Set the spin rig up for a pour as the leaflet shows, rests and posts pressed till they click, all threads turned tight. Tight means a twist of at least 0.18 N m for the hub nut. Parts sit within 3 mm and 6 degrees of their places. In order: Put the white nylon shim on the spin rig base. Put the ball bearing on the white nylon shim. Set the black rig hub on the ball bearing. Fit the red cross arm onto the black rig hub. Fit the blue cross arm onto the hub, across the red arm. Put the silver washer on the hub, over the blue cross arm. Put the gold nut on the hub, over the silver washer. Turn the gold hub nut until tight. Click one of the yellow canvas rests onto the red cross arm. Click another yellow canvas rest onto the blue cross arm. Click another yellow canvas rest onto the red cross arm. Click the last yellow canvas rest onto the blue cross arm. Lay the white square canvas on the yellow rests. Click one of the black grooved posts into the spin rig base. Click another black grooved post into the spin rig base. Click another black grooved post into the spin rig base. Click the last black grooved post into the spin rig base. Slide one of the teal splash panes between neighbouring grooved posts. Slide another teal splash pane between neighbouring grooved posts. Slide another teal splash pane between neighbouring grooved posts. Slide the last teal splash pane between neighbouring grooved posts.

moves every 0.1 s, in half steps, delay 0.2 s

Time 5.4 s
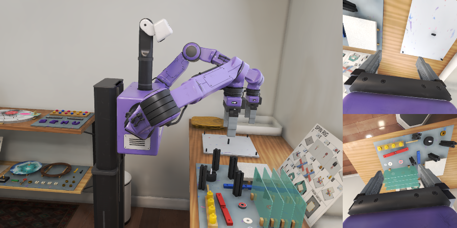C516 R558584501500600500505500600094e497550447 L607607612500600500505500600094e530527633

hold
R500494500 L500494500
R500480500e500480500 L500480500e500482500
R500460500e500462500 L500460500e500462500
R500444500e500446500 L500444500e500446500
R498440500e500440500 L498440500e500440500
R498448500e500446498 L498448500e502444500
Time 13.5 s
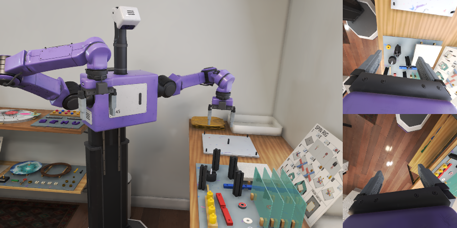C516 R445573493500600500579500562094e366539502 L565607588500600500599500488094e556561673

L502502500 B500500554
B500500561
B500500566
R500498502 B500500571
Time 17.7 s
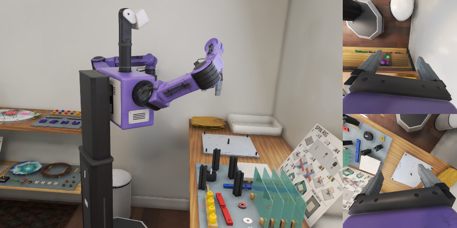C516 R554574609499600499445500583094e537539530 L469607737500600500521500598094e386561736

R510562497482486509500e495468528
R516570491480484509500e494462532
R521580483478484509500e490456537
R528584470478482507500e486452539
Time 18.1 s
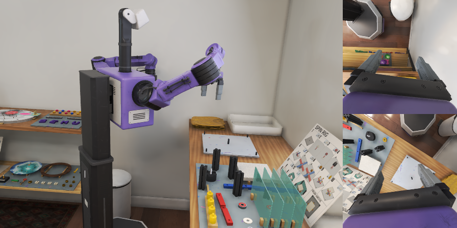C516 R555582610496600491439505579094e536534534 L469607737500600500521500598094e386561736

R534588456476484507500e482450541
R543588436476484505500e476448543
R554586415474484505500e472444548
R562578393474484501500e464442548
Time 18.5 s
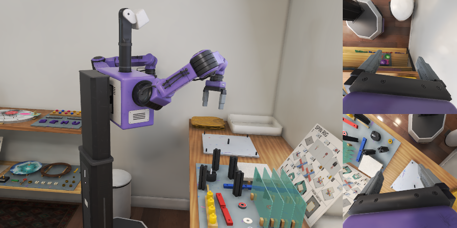C516 R559595606493597479432511572094e534526541 L469607737500600500521500598094e386561736

R571564368474486499500e459440550
R574548342472486497500e453440551
R566536314470484500500e449442557
R547524287464480506500e449446565
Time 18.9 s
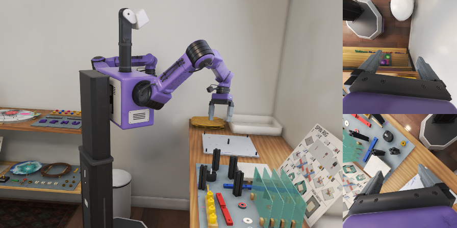C516 R568607590493593465426519564094e528518548 L469607737500600500521500598094e386561736

R515510257455478516500e454452579
R474488231444478531500e461460594
R432470231448500539500e473472596
R400474271472540534500e492488571
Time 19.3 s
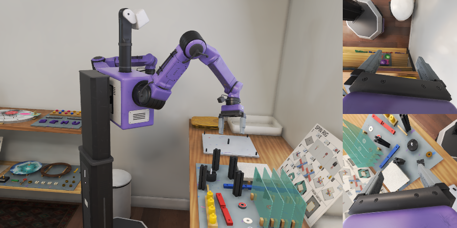C516 R576612563495587451420526555094e523512555 L469607737500600500521500598094e386561736

R393492331501584516500e510502536
R404510387522610495500e522512505
R428518420531620480500e527516489
R453516436530618470500e527518483
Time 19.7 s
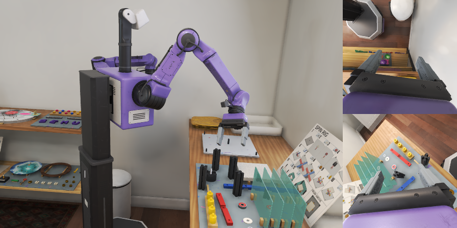C516 R563609524470575441427522564094e521509565 L469607737500600500521500598094e386561736

R477506439526610463500e525518481
R497498438520602457500e523516481
R512488431514592453500e519514483
R522478427510580453500e517512483
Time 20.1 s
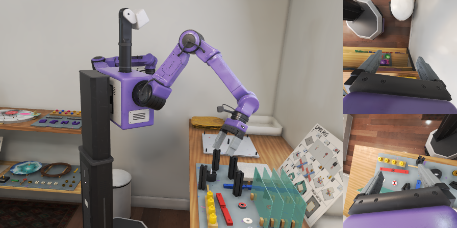C516 R556611514457587478481515597094e525512563 L469607737500600500521500598094e386561736

R528472422506570454500e513512485
R530466422502560456500e511510487
R528462426498552458500e509510489
R524462431496542462500e508508492
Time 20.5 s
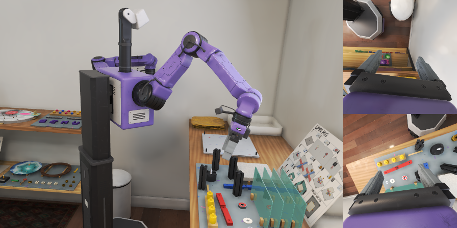C516 R558609504471596497522509597094e527513561 L469607737500600500521500598094e386561736

R521464439494534468500e506506494
R517468449495526474500e506504496
R514474461495520480500e504504496
R509484476e504502498
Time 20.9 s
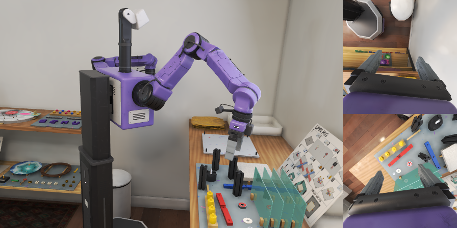C516 R562603494491600501547503588094e528515559 L469607737500600500521500598094e386561736

Re502502500
R502496494
hold
hold
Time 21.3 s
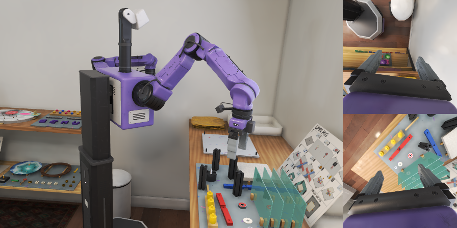C516 R564600489500600500554500584094e528515559 L469607737500600500521500598094e386561736

hold
R508502492500500500460
R519508481500500500460
R538526462500500500460
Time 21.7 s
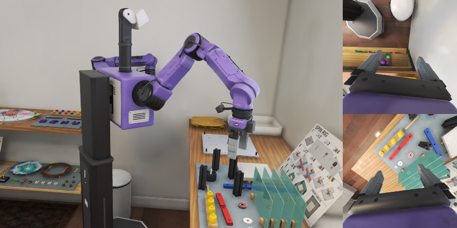C516 R564600488500600500554500584094e529515559 L469607737500600500521500598094e386561736

R551550447500500500485
R553582445
R548608451
R536626464e543572444
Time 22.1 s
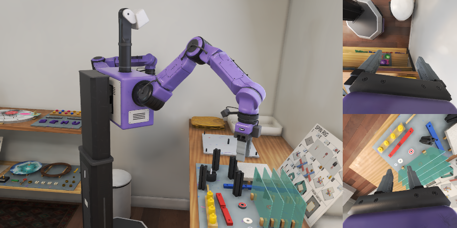C516 R569604483499600500554500584039e531518554 L469607737500600500521500598094e386561736

R525634477500500498500e540572452
R513638487
R508638494
R504626496
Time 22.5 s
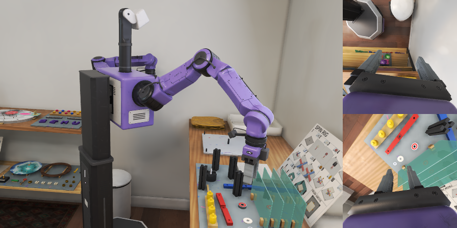C516 R575625478499600501554500584039e539531543 L469607737500600500521500598094e386561736

R502610498
R500582500
R498558500
R498532500
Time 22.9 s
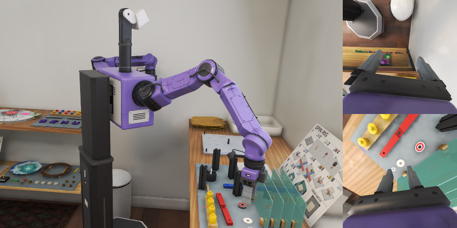C516 R576641477499600501554500584039e542538538 L469607737500600500521500598094e386561736

R500516500
hold
hold
hold
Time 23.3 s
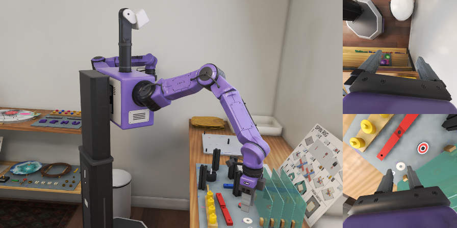C516 R576647477500600500554500584039e543542536 L469607737500600500521500598094e386561736

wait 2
R500512502
R500526502
R500548502
R500562502
R500562502
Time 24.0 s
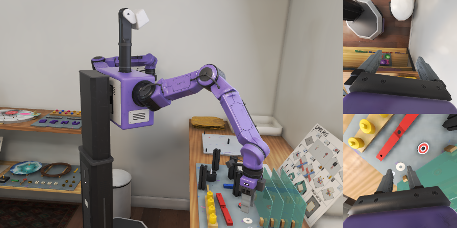C516 R576649477500600500554500584039e543544536 L469607737500600500521500598094e386561736

R500552502
R500538500
R500528500
hold
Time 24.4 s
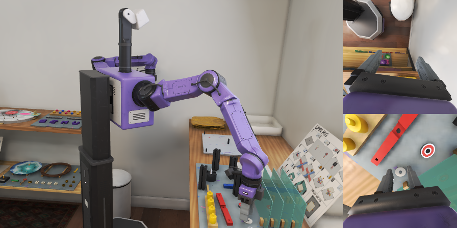C516 R576658477500600500554500584039e544549533 L469607737500600500521500598094e386561736

R500510500
hold
hold
hold
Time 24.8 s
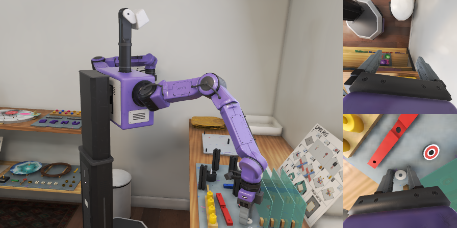C516 R576660478500600500554500584039e544550532 L469607737500600500521500598094e386561736

R500502500
R500498500
hold
hold
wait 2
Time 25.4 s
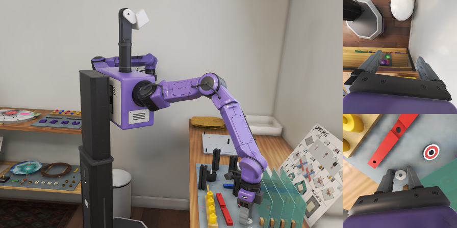C516 R576660478500600500554500584039e544550532 L469607737500600500521500598094e386561736

hold
hold
R502498502
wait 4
R500500500500500500461
hold
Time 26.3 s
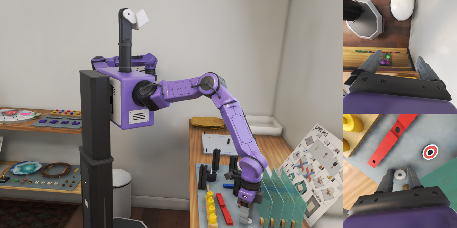C516 R576659478500600500554500584039e544550533 L469607737500600500521500598094e386561736

hold
hold
hold
hold
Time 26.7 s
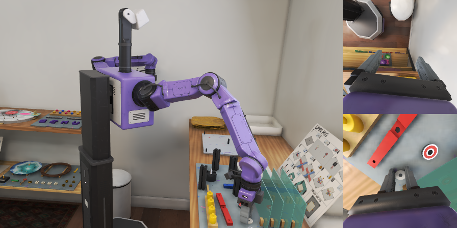C516 R576659478500600500554500584029e544550533 L469607737500600500521500598094e386561736

R498484500
R498466500
R500430500e497458526
R498398502e494442536
R501372514
R502364532
